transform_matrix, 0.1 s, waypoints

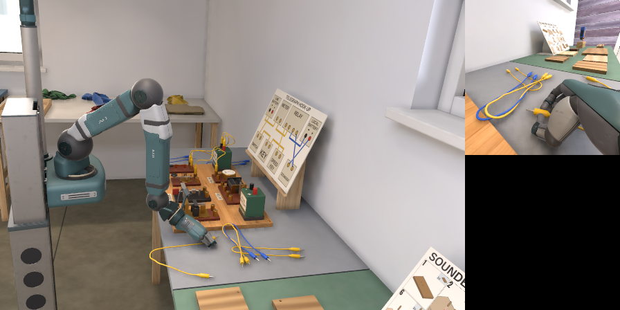R 470 -291 -1, 69 9 -72, 14 -99 2, 2, tips 18 33 106, 18 57 108, 7 44 67. Base. Camera 0 -1443 755, 39 86 -33, 92 -39 7
matrix: 0.706 0.142 0.693 0.470 0.115 -0.990 0.085 -0.291 0.698 0.020 -0.715 -0.001; gripper: 0.002; thumb: 0.018 0.033 0.106; index: 0.018 0.057 0.108; middle: 0.007 0.044 0.067
base: 0.000 0.000 0.000

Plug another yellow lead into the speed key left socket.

matrix: 0.644 0.093 0.759 0.471 0.075 -0.995 0.058 -0.294 0.761 0.020 -0.648 -0.001; gripper: 0.000; thumb: 0.018 0.035 0.106; index: 0.019 0.056 0.107; middle: 0.007 0.044 0.068
base: 0.001 0.000 0.000
